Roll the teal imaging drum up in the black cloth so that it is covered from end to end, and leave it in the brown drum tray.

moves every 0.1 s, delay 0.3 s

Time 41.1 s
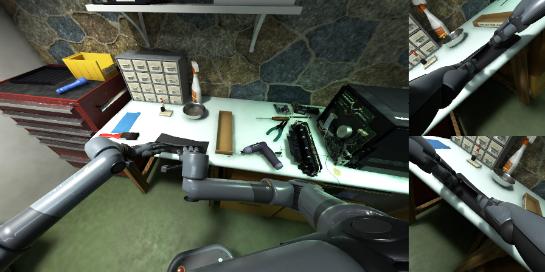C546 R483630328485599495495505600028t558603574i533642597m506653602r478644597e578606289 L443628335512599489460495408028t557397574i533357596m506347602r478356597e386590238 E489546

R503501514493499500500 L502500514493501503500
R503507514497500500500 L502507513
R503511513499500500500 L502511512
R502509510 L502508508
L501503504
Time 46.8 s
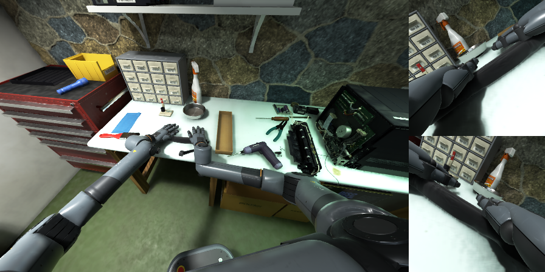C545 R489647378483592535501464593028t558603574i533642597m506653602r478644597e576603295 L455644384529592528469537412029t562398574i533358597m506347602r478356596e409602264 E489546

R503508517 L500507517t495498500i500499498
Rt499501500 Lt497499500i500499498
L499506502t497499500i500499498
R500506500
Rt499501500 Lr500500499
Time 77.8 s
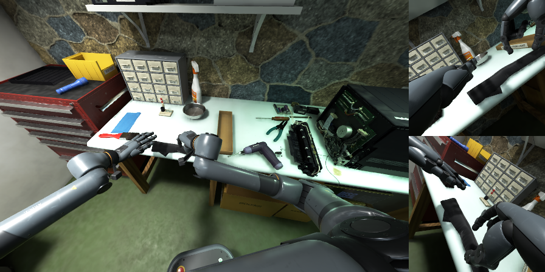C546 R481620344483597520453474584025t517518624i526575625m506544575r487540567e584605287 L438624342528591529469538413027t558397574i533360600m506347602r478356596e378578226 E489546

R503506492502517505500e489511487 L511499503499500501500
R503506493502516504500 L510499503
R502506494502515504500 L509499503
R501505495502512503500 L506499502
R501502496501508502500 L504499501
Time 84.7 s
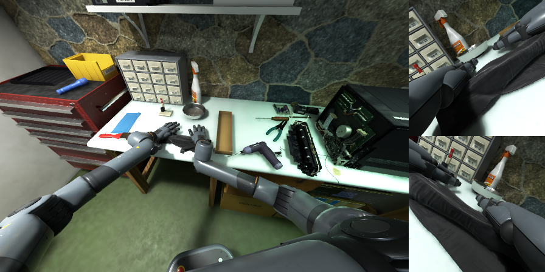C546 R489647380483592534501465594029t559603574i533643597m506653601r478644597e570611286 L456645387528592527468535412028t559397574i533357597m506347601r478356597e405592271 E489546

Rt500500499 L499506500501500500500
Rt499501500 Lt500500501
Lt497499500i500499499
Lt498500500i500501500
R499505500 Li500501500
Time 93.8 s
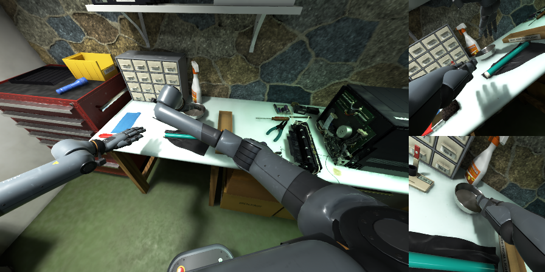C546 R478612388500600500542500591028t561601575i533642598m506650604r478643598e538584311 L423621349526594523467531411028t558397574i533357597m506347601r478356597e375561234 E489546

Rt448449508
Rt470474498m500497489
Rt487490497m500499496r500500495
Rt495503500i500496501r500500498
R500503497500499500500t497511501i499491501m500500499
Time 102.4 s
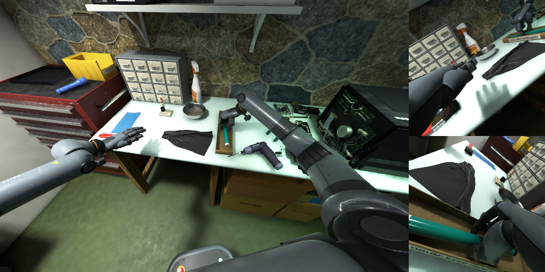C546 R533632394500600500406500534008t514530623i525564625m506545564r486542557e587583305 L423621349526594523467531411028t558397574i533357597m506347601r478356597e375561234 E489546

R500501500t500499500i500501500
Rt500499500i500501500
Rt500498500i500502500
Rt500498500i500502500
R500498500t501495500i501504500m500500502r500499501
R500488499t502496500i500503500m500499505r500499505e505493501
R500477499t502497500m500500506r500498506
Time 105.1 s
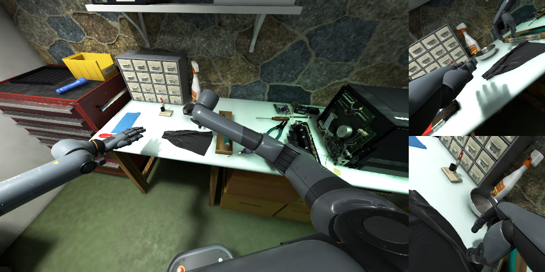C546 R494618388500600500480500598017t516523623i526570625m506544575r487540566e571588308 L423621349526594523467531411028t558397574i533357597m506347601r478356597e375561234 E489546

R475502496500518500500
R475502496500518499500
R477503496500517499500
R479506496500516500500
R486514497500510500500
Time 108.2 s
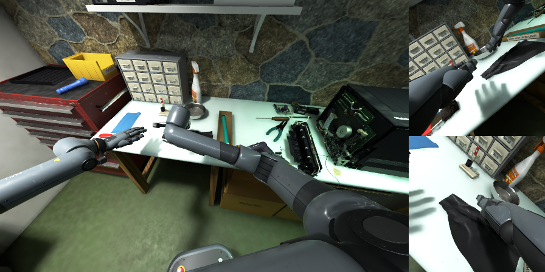C546 R472624365495599490494509599029t558603574i533643596m506653602r478644597e555595306 L423621350525595520464528411028t558397574i533357597m506347601r478356597e375561235 E489546

R500500478495483503500 L512501521488512508500
R500501480496484503500 L513500523488512508500
R500503482496485503500e512500498 L513500524488512508500
R499511487497489502500 L514502524489511507500
R499518492499494501500 L513505522490510507500
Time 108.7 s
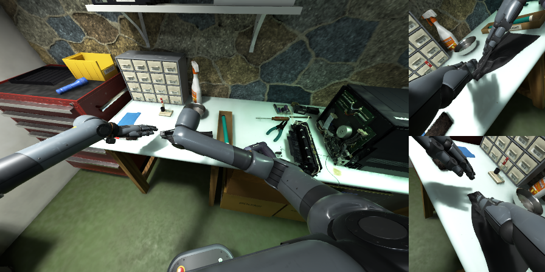C546 R472624352494598481461515591029t558603574i533643596m506653602r478644597e564598302 L429622359513599495443504418028t558397574i533357597m506347601r478356597e381564254 E489546

R499520495 L509512514494506505500
R498517497 L505518507498503502500
R498510498 L502520503
L501517502
L501511501
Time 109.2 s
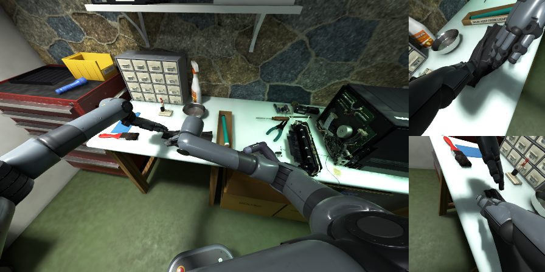C546 R472632346495597478449517584029t558603574i533643596m506653602r478644597e568600299 L435626368500597477431483430028t558397574i533357597m506347601r478356597e396565277 E489546

hold
hold
hold
R500503499 L501502502
R500507498 L503504504
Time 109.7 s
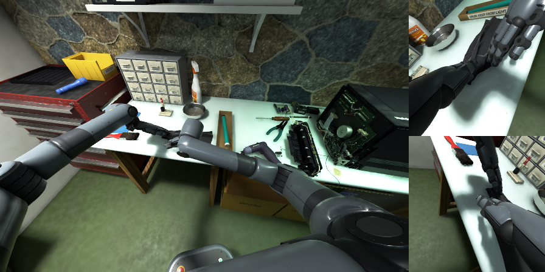C546 R472634346495597478449517584029t558603574i533643596m506653602r478644597e568601299 L436632369500597477430484430028t558397574i533357597m506347601r478356597e399569279 E489546

R500506498 L503503503
hold
hold
hold
L500501500
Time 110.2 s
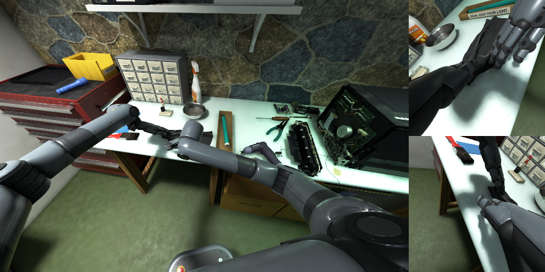C546 R472636345495597478449516584029t558603574i533643596m506654601r478644597e568602298 L437633371500597477430484430028t558397574i533357597m506347601r478356597e400569280 E489546

R500501500m500499501 Lm500501501
R500502500 L500502499
R500502499
Rm500498502 L499501499499500501500
L500501500m500502503
Lm500503503
Rm500497503 L500501500
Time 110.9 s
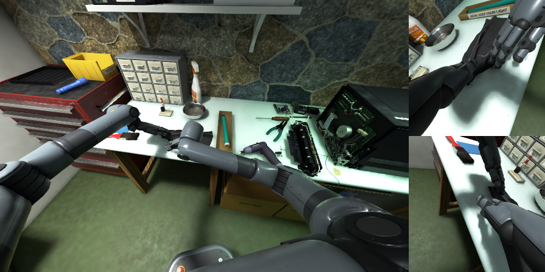C546 R472636345495597478449516584029t558603574i533643596m506654600r478644597e569602298 L437634371500598478430484430029t558397574i533357597m506346600r478356597e400570280 E489546

Lm500503503
Rm500497504 Lm500503504
R500501498 L500501501
R499501493 L500502505
R498501489 L501503509
R497500487 L501504511m500503504
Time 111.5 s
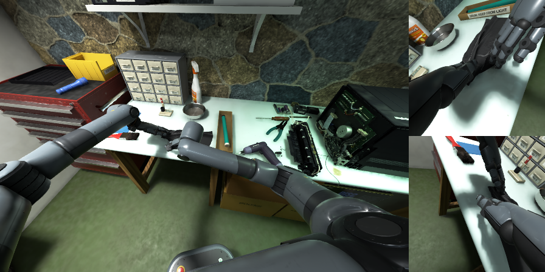C546 R472636345495597478449516584029t558603574i533643596m506654600r478644597e569602298 L437634371500597478430484430029t558397574i533357597m506346600r478356597e400569280 E489546

R496499487 L501504511m500504504
R496499487 L500505510
R497498488 L500505510
R497498488 L500506510m500505505
R497500488m500500499 L500506510m500505506
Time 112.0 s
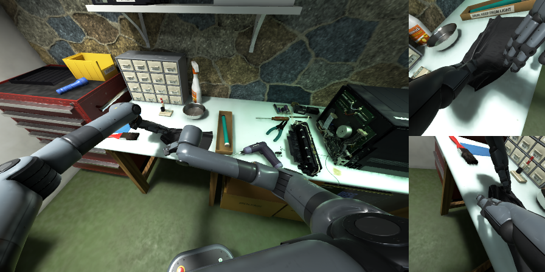C546 R470635340494597478449516584028t558603574i533643596m506652602r478644597e569604297 L437634375500598478430485430029t558397574i533357597m506346600r478356597e405570284 E489546

R498501493m500502498 Lm500506507
R499501499499500500500 L500505501
hold
Lm500507507
R499499501 Lm500507508
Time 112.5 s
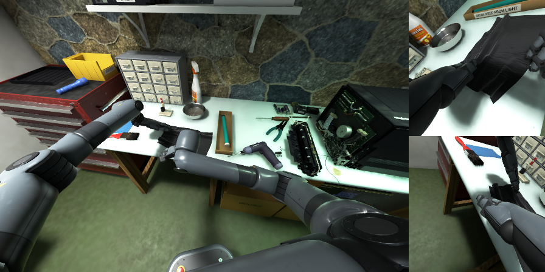C546 R469635333495597478449516584028t558603574i533643596m506652603r478644597e569605295 L438634380501598479430486430029t558397574i533357597m506345599r478356597e411570288 E489546

R494494501500503500500 Lm500507508
R488491501500506500500
R480494505500509499500 L499505499m500507508
R472497510499512500500
R466498513499514500500 L499505499
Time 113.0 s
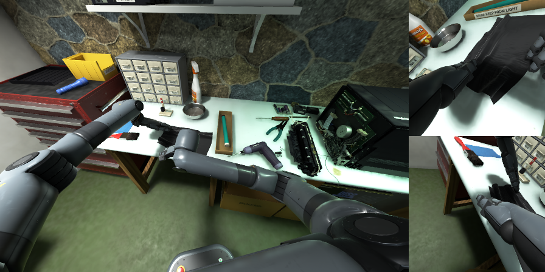C546 R468634333494597477450517585029t558603574i533643596m506653602r478644597e567605296 L438634380501598479430486430029t558397574i533357597m506346600r478356597e411570288 E489546

R465499514500515500500 Lm500507508
R470501514501513500500e470487510 L499504499m500508508
R478503512501510500500e480484512
R487507510500507500500e488490507
R494509508500504501500 Lm500507507
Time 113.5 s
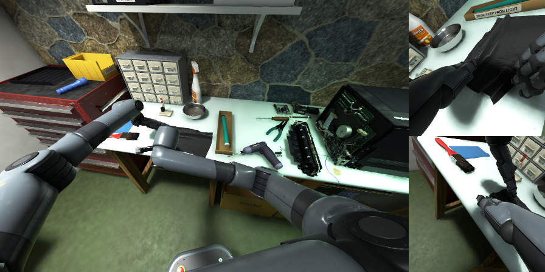C546 R453631338490597478471518594029t558603574i533643596m506653602r478644597e549603299 L438634380501598479430486430029t558397574i533357597m506347601r478356597e411570288 E489546

R497509505 L498505498
R499508502
hold
R501503500
hold
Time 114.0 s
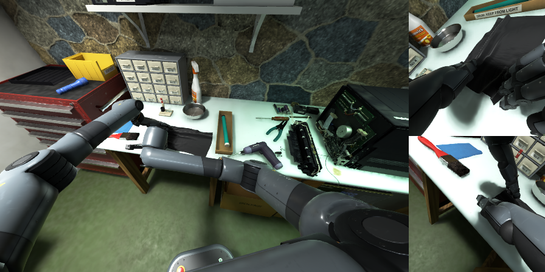C546 R446635343487597480482517597029t558603574i533643596m506653602r478644597e543599302 L438634380501598479430486430028t558397574i533357597m506347601r478356597e411570288 E489546

Rm500498501
Rm500498502
hold
Rm500498502
R499502497m500497503
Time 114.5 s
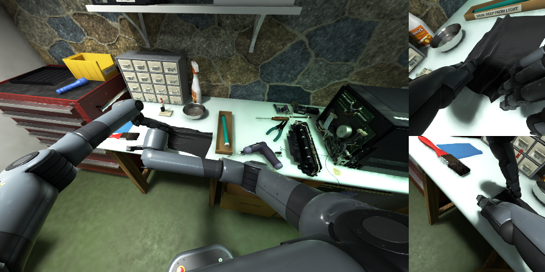C546 R446636343487597481482516597029t558603574i533643596m506654600r478645597e543599301 L438634380501598479430486430028t558397574i533357597m506347601r478356597e411570288 E489546

R498502493
R497502489
R496502487m500497504r500499501
R496502486 L498504499
R496502486
R497502486m500496505
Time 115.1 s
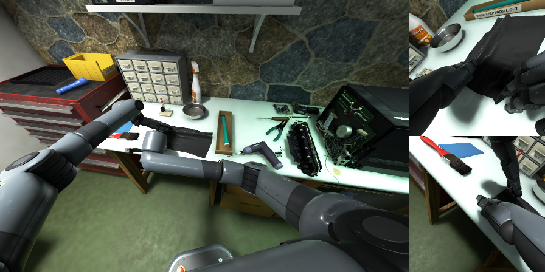C546 R445636340487597482482516597029t558603574i533643596m506654600r478645596e543600301 L438634380501598479430486430028t558397574i533357597m506347601r478356597e411570288 E489546

R497501487r500499501 L499504498
R497501491m500495505
Rm500495505r500499501 Lm500507508
R499502499
hold
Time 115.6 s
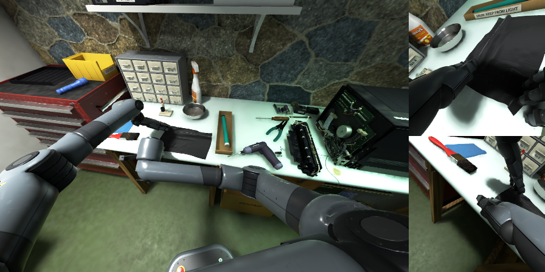C546 R444636333487597482482515597029t558603574i533643596m506654600r478644597e542602299 L438634380501598479430486430028t558397574i533357597m506347601r478356597e411569288 E489546

Rm500496505r500501500 L499504499m500507507
R501494500 L500498498498499502500
R505486500m500495506e504493508 L501491497
R519486500499501500500m500498503e517495509 L502488489498497501500m500504504
R536492500499502500500m500502497r500499500e531503502 L503488479498494500500m500499499
R547497499499503500500m500503496e540508495 L503493467499492500500m500495494
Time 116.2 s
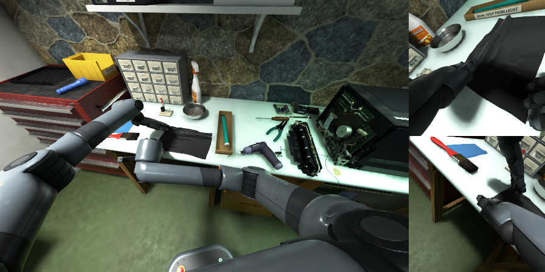C546 R444635332487597482482516597028t558603574i533643596m506652603r478645596e542602298 L438633379501598479431485430027t558397574i533357597m506350605r478356597e409569287 E489546

R550499498500503500500r500500499e543507491 L503497459500491500500m500494494
R551500499500503499500m500503496e544506488 L502501456500490500500m500496495
R551501499500503499500e544504487 L502502457499490499500m500498498
R550501499500503499500e543501485 L502502458499490499500
R548501499500503499500e541499483 L503501460499490499500
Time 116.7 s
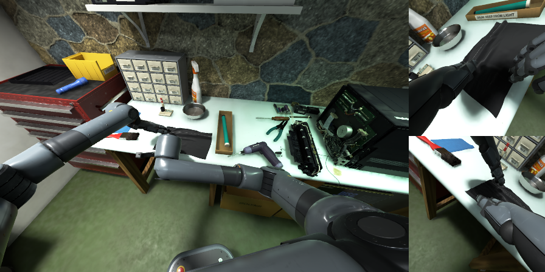C546 R463631331486597481486517598027t558603574i533643596m506650606r478644597e560604298 L439629366502597478440483422027t558397574i533357597m506349603r478356597e394568274 E489546

R538503500500503500500e533498485 L504504467499492499500
R525508500 L503508478499494500500
R513511501 L502510489499496500500
R506512502 L501510496
R502508501 L501507499
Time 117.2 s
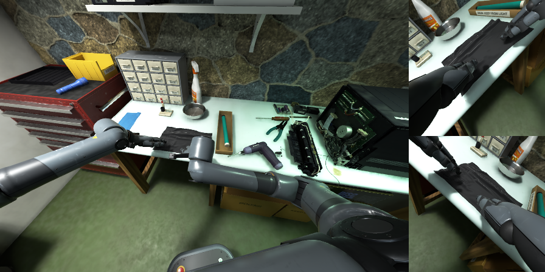C546 R487632331485597482492517598027t558603574i533643596m506650606r478644597e583604289 L440630346506597478454484413028t558397574i533357597m506347601r478356597e381565256 E489546

Rm500503496 L501503500500500500500
Rm500503496 L500502500
Rm500502497
Rm500502496
Rm500502496 Lm500502502
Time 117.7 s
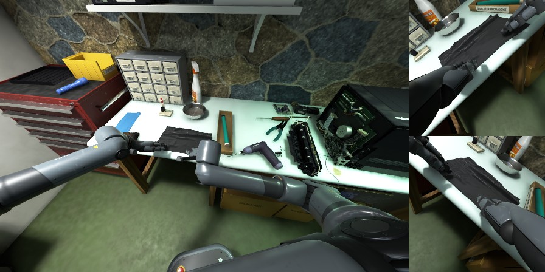C546 R492635331485597483492516598028t558603574i533643596m506652603r478644597e587604287 L441633342508597479459484410029t558397574i533357597m506346600r478356597e381566254 E489546

Rm500502495
R498502498m500502495 L498501497
R496502495m500502495 L496502494m500502503
R494501493m500499500r500500501 L495502491
R494501492m500499502r500499502 L494501490m500503504
R494500491m500499502 L493501490
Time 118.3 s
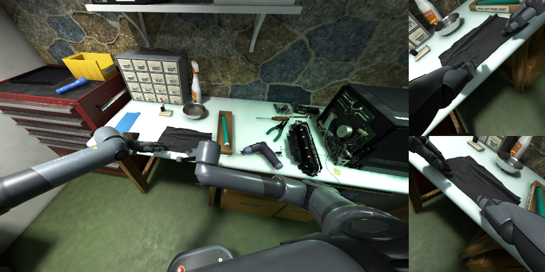C546 R492636330485597483492516598030t558603574i533643596m506655598r478645596e586604286 L440634341508597479458484410029t558397574i533357597m506346600r478356597e380566253 E489546

R494501491499500500500m500499503r500498503 L493501489m500504504
R494501492m500498504r500497503 L494501489m500504505
R494501492 L494501490m500504505
R496501494 L496502494m500504504
Rm500497503 L498502497
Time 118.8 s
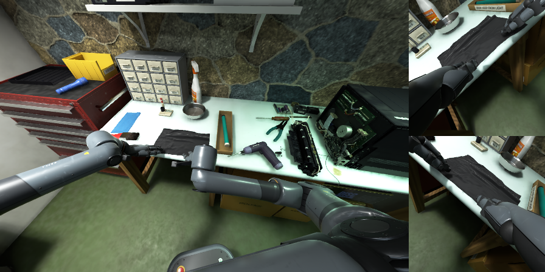C546 R489636326485597483493516598030t558603574i533643596m506655598r478646595e584606286 L437634335508598479458484410029t558397574i533357597m506346600r478356597e378563248 E489546

Lm500505504
Rm500497503
hold
Lm500504504
R500500500m500497503 L500501500m500504505
R500492500 L499497499
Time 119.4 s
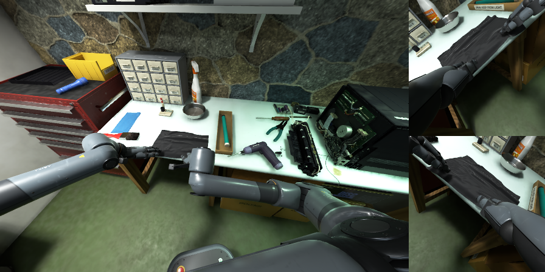C546 R487636324485597483493516598029t558603574i533643596m506653600r478644597e583607286 L435634333508598480458485410028t558397574i533357597m506348601r478356597e377562245 E489546

R500484502m500498503 L499493498
R505478509500496500500m500501500r500501499 L500490496m500502503
R511478517502491500500m500502499 L500488494501500500500m500498499
R517483525503487500500 L502494489503499499500m500497496
R521489531503484500500m500500499e524478506 L504503484505499497500m500497497
R522491534503483500500m500502497 L505509480508499496500
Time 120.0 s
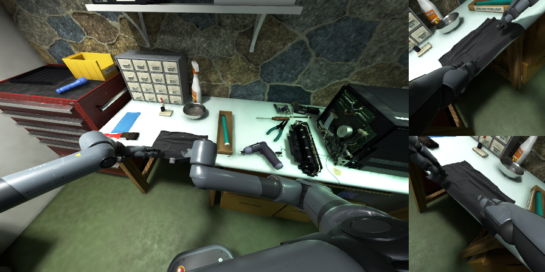C546 R489629327486597482488516598028t558603574i533643596m506652603r478643598e583605288 L435630332507597479458484411026t558397574i533357597m506351605r478356597e377560244 E489546

R521492534504483500500m500501499 L505512478509498496500m500499499
R521492533504483500500 L505514477508499496500
R521492533504483500500m500499501 L506514477508499496500
R522492534504483500500m500499501 L506516480508499497500m500500499
R522492534504483500500 L507518483508499497500m500501500
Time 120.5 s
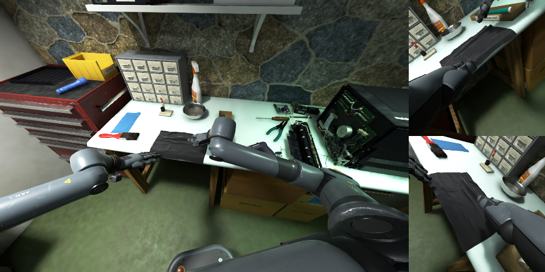C546 R500623344492598484459511590029t558603574i533643596m506654600r478644597e594595291 L437634323514599492460498408028t558397574i533357597m506348603r478356597e374558233 E489546

R521492534504483500500m500499500 L506521487509499496500
R522492533504483500500 L505524491509499496500m500496495
R522492533504483500500m500499500 L505527496508499496500
R522492534504483500500m500504495 L504528500508499497500
R522493534503483499500 L503528503508499497500
